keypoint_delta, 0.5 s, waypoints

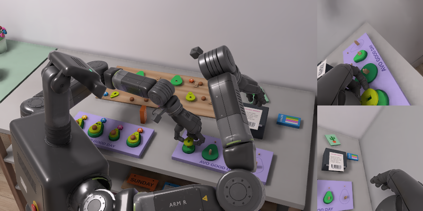R 198 706 849, 0 100 0, 83 0 56, 96, tips 15 -12 123, 21 106 124, 4 106 125, -13 107 122, -28 104 102. L 74 988 991, 0 100 1, -93 -1 36, 18, tips 17 -23 107, 18 -69 107, 6 -44 63, -10 -43 56, -22 -42 51. Base. Camera 1034, -2 63 77, 100 3 0

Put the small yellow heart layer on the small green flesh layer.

R500500500 L499514501515500494487499504t500495498i500505498m500500500r500501500l500500500 B500500500
